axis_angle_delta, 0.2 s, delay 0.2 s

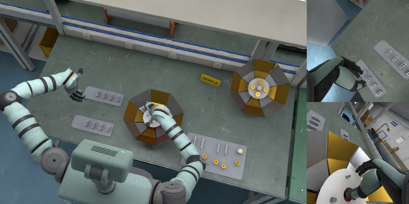R 493 -17 100, 3 -1 -100, 71 71 2, 50, tips 12 8 105, 18 70 105, 4 70 105. L 429 321 217, -1 -60 -80, 15 -80 59, 16, tips 13 -25 105, 20 -54 105, 6 -54 106. Base. Camera -142 -235 1718, 39 12 -91, 27 -96 -1

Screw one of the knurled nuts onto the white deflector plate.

right position: 0.0 0.0 2.6; gripper: 5.1; thumb: 0.0 0.0 0.0; index: 0.0 -0.1 0.0; middle: 0.0 0.0 0.0
left position: 0.0 0.0 0.0; rotation: 1.00 -0.01 0.00 0.1; gripper: 1.7; thumb: 0.0 0.0 0.0; index: 0.0 0.1 0.0; middle: 0.0 0.0 0.0
base: 0.0 0.0 0.0
